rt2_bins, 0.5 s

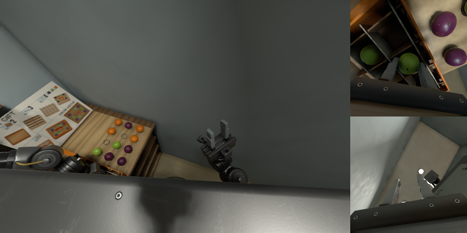R 286 -109 482, 18 30 94, -56 82 -15, 40. L 185 429 76, 0 0 -100, 50 -87 0, 47. Base. Camera 121 4 782, 56 3 -83, 5 -100 0

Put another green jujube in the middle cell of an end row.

0 128 128 128 128 128 128 162 128 128 118 128 128 127 159 128 128 128
